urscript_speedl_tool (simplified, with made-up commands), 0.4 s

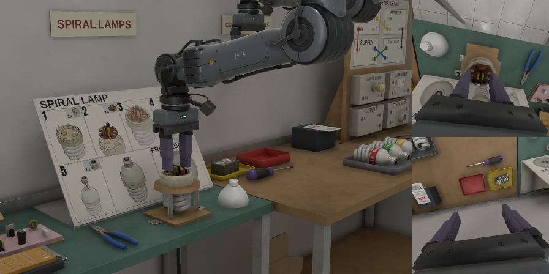R 128 77 1602, 0 100 0, -72 0 -70, 94. L -66 292 1132, 0 100 0, -72 0 -70, 41. Base. Camera 415, 0 20 98, 100 0 0

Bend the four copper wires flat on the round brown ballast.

right: speedl(in_tool([0.000, 0.000, 0.000, 0.00, 0.00, 0.00]), a=5)
right: rq_move(0)
left: speedl(in_tool([-0.001, 0.000, -0.001, 0.00, 0.00, 0.00]), a=5)
left: rq_move(190)
set_base([0.000, 0.000, 0.000])
